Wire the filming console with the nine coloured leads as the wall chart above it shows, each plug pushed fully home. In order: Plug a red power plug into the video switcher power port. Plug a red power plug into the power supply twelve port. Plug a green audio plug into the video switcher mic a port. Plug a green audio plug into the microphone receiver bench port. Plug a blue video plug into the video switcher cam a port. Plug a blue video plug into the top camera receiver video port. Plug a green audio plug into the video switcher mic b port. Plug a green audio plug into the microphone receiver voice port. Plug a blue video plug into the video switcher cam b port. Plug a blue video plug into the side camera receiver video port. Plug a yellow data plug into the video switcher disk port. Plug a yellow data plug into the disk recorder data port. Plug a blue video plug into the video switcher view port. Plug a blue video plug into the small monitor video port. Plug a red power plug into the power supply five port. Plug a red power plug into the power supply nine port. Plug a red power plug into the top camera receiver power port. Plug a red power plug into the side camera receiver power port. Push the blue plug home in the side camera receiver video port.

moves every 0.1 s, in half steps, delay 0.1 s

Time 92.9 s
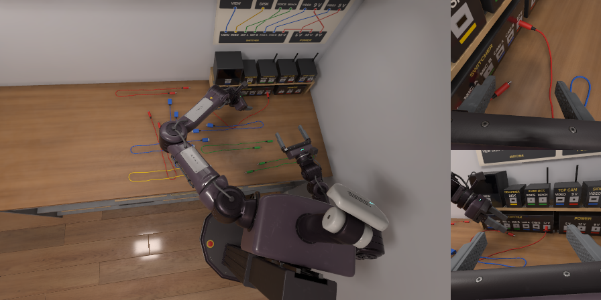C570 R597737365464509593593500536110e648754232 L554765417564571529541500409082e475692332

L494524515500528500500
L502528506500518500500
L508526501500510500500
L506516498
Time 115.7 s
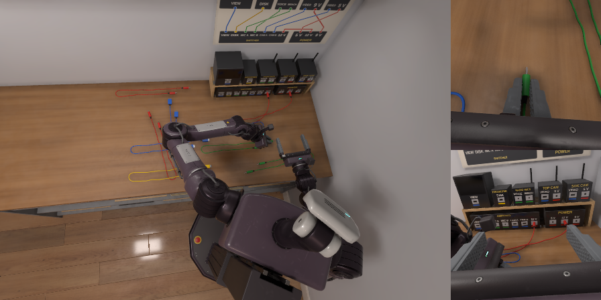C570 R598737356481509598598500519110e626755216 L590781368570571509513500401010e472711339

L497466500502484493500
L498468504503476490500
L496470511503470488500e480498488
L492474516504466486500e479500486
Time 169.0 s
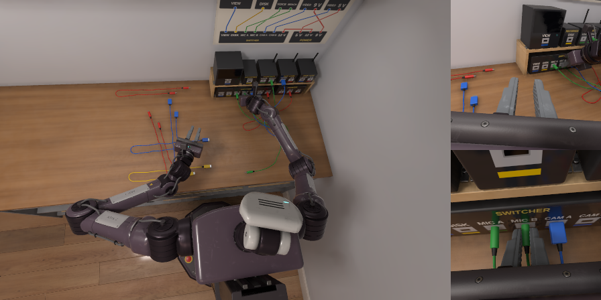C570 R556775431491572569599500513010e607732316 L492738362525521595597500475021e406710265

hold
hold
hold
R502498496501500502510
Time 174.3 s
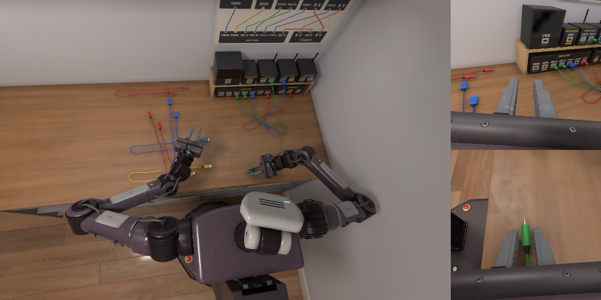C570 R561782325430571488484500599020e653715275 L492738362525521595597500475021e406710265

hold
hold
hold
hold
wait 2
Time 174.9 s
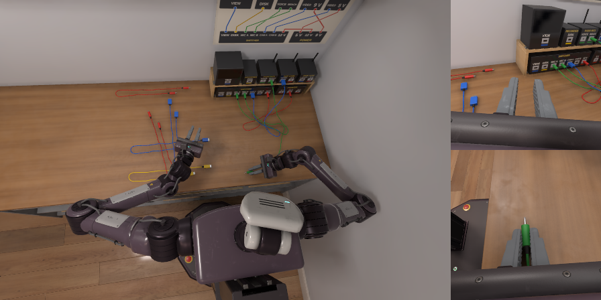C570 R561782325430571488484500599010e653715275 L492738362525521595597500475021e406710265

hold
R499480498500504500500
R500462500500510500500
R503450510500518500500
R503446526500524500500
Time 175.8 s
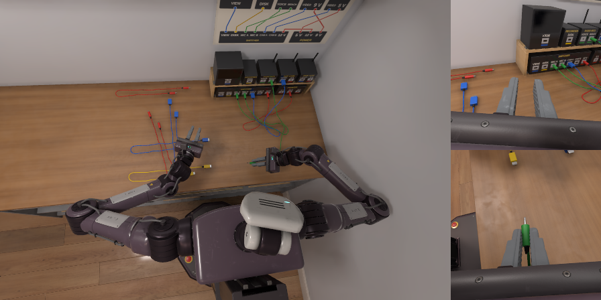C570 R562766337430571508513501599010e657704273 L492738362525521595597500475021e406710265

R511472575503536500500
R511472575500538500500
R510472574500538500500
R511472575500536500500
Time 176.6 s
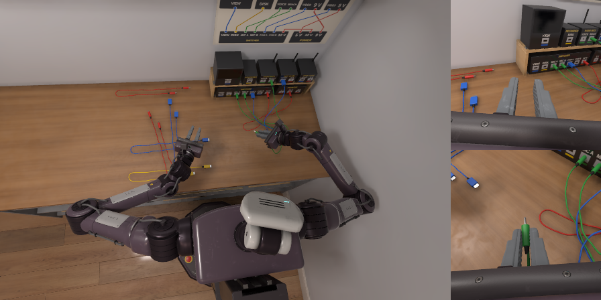C570 R568754371446571545563500577010e650716283 L492738362525521595597500475021e406710265

R514472573500536500500
R514472573502536499500
R514472573502536499500
R514472573500536500500
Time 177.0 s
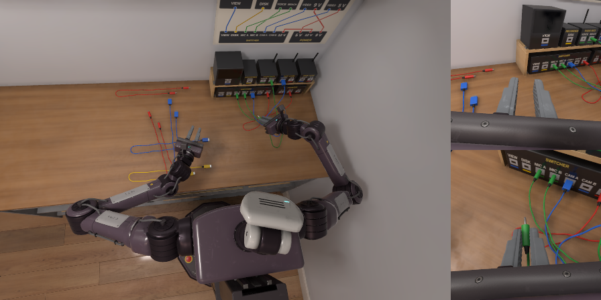C570 R571748388460571558582500557010e643720294 L492738362525521595597500475021e406710265

R514474573500536500500
R514480573502536499500
R514486573502536499500
R514494573502536499500
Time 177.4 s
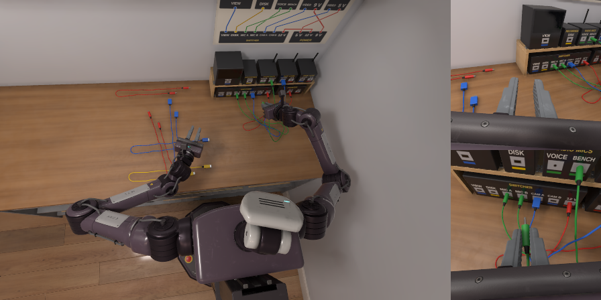C570 R574744405477571566594500533010e633722306 L492738362525521595597500475021e406710265

R513506574500530500500
R509514572500522500500
R506514559503512500500
R502510544503504500500
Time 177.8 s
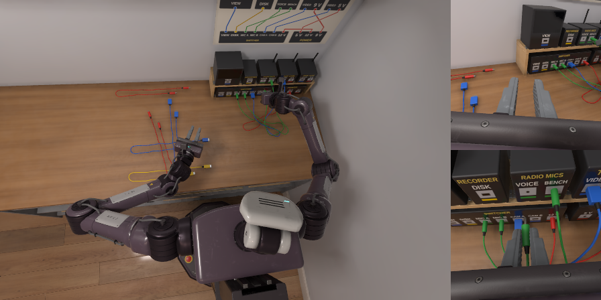C570 R576746421491571569599500513010e625721314 L492738362525521595597500475021e406710265

R500502528
R500500516
R499498506
hold
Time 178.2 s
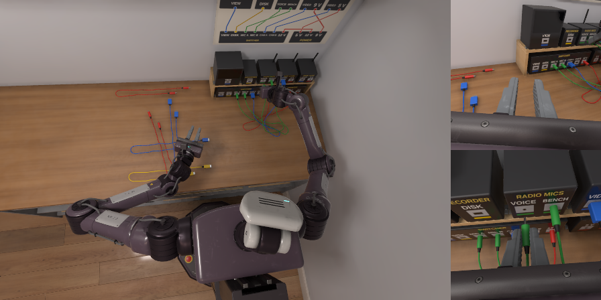C570 R576747427491571570599500513010e622721316 L492738362525521595597500475021e406710265

hold
hold
hold
R501498504
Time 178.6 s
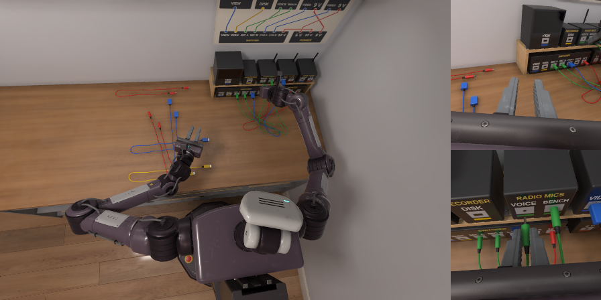C570 R575747427491571570599500513010e622721316 L492738362525521595597500475021e406710265

R500498513
R498498514
R499498511
R498498514
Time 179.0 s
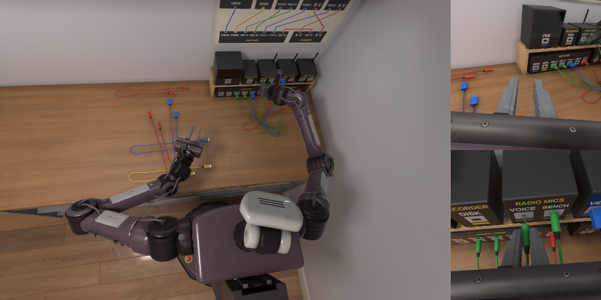C570 R575747430491571570599500513010e621720318 L492738362525521595597500475021e406710265

R499498521
R499500524
R499500524
hold
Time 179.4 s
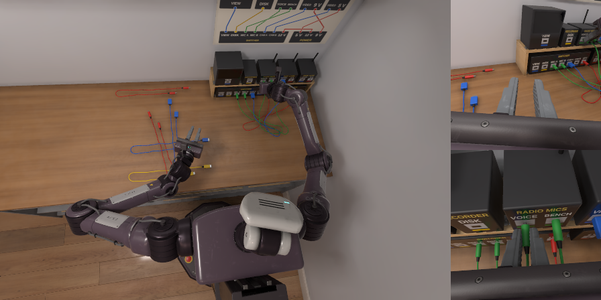C570 R575747433491572569599500513010e618718320 L492738361525520595597500474021e406710265

R500500513503502500500
R501498504
R503498498
hold
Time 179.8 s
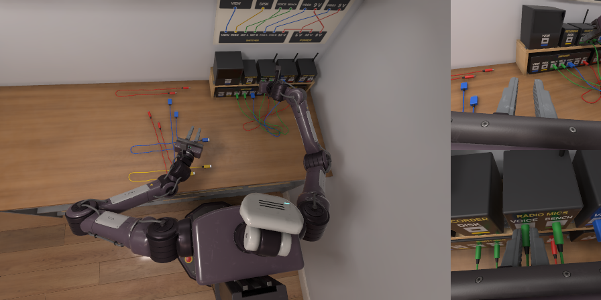C570 R575747433491572569599500513010e618719320 L492738362525521595597500475021e406710265

hold
R502498499
hold
R502498499500500500510
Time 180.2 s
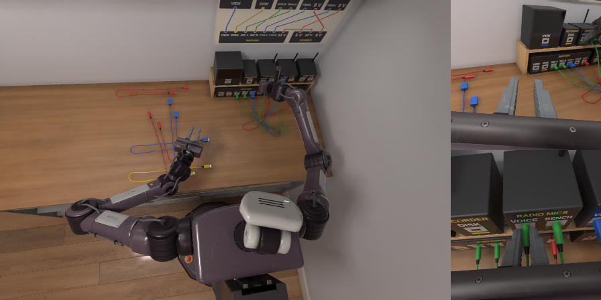C570 R575747433491571570599500513010e618719320 L492738362525521595597500475021e406710265

hold
hold
hold
R501496494
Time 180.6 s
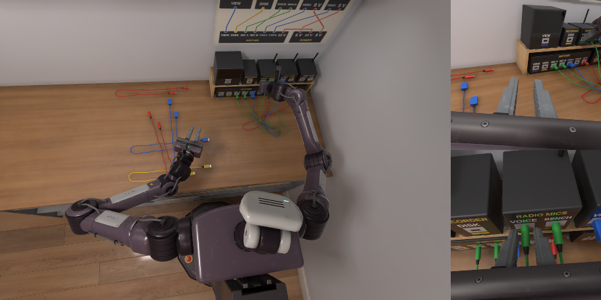C570 R575747434491571570599500513020e618719320 L492738362525521595597500474021e406710265

R502486486
R503476475503500500500
R502464460
R500456449504496502500
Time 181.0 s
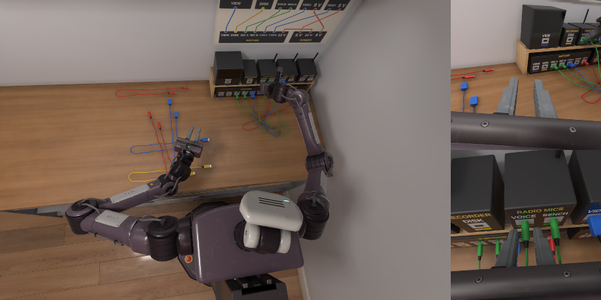C570 R576742429491570571599500513020e621720318 L492738362525521595597500474021e406710265

R489454435512490506500e541508465
R479458422516486508500
R467464416519484508500
R455472418520482509500
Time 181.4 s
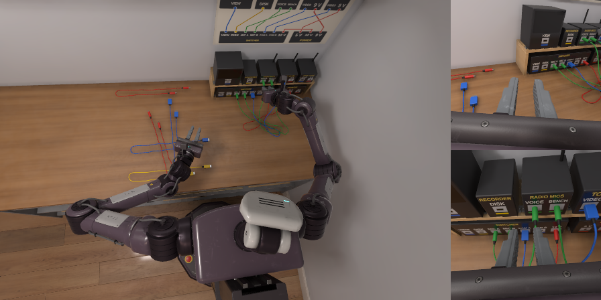C570 R571733413481561577598502522020e632722308 L492738362525521595597500474021e406710265

R447480420520482509500
R439480423519482508500
R431480429519482508500
R428480435520482509500
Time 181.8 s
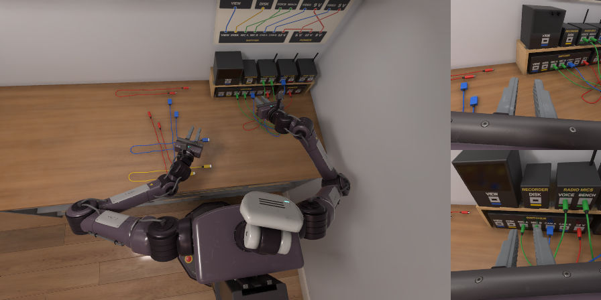C570 R558729396467548581593504535020e639725296 L492738362525521595597500474021e406710265

R425482437520482509500
R423482439520482509500
R423482439520482509500e498516478
R422482437520482509500e494518482
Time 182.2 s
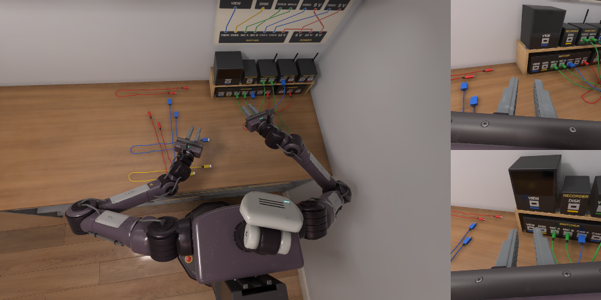C570 R542725383453533582587505548020e640728289 L492738362525521595597500474021e406710265

R422482437520482509500
R423482439520484509500
R426482442520484509500
R431482445519484508500
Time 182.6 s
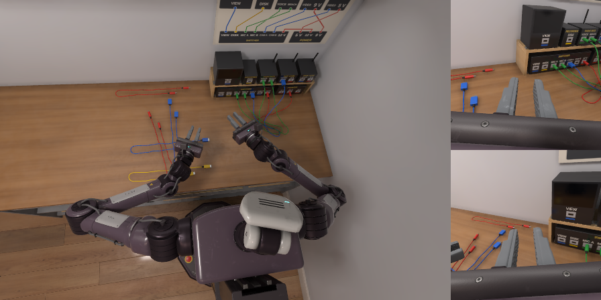C570 R525721369441517579580502560020e635735286 L492738362525521595597500475021e406710265

R445486454515488506500
R460490466511492504500
R478492479507494502500
hold
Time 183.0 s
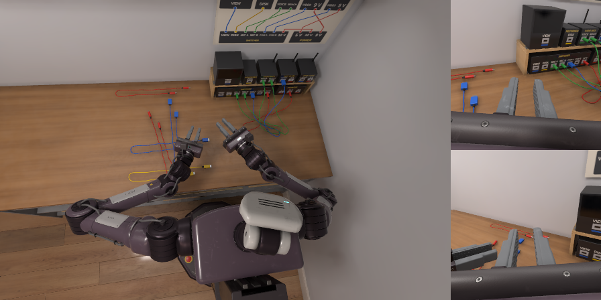C570 R515719362435509576576500565020e630740285 L492738362525521595597500475021e406710265

hold
R502500499
hold
Re486516486
Re471532467
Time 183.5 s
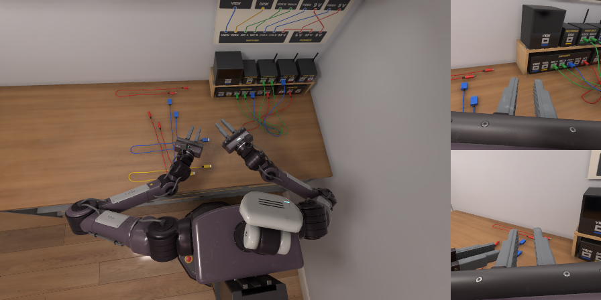C570 R515719362435508575576499565020e629741283 L492738362525521595597500475021e406710265

Re462538459
R500498497e457538455
Re455534456
hold
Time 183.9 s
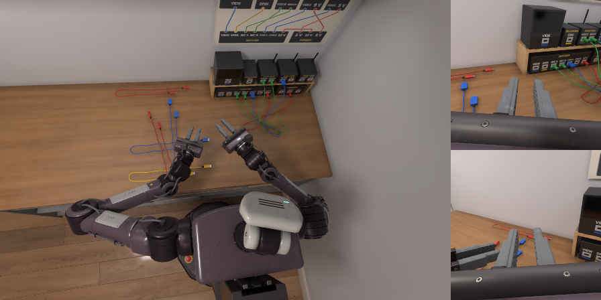C570 R515719362435508575576500565020e620749273 L492738362525521595597500475021e406710265

hold
hold
hold
Le503512490
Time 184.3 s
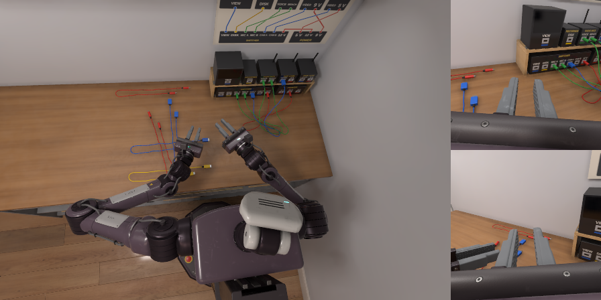C570 R515719362435509575576500565020e620750273 L492738362525521595597500475021e406710265

Le507526479
Le509532475
Le510532474
Le512532473
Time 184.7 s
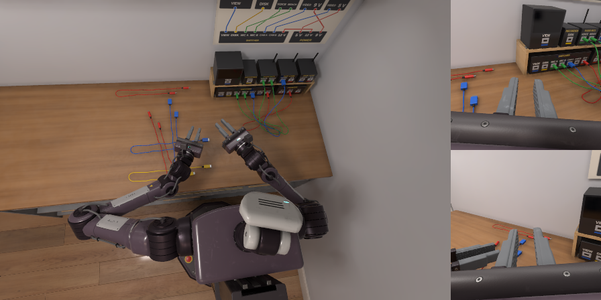C570 R515719362435509575576500565020e620750273 L492738362525521595597500474021e407716259

Le515534470
Le518538468
Le521540468
Le524540466
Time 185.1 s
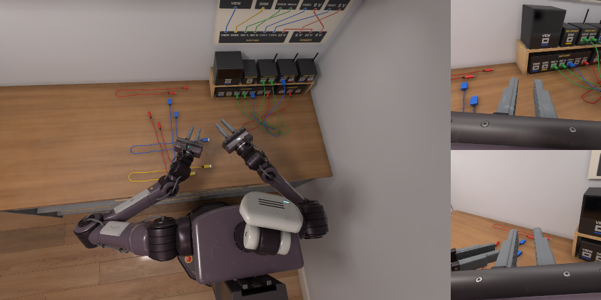C570 R515719362435509575576500565020e620750273 L492738362525521595597500474021e411724252

Le530542464
Le534544463
Le540548460
Le547548460
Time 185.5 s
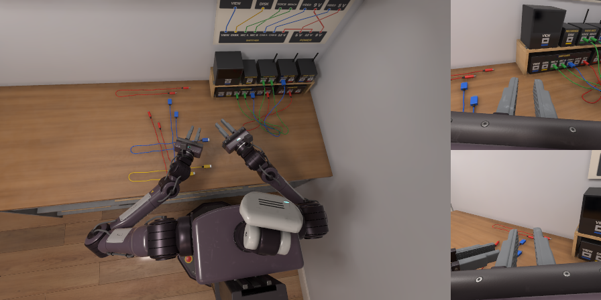C570 R515719362435509575576500565020e620750273 L492738362525521595597500474021e418734244

Le553548461
Le560548460
Le569546461
Le575542463
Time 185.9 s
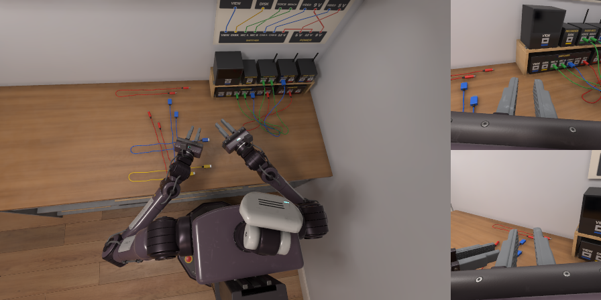C570 R515719362435509575576500565020e619750273 L492738362525521595597500474021e432744235

Le579538468
Le555526479
hold
hold
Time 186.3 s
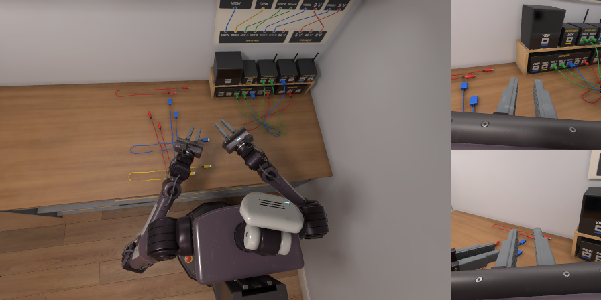C570 R515719362435509575576500565020e620750273 L493738362525521595597500474021e443749230

hold
B500499497
B501497489
B503493477
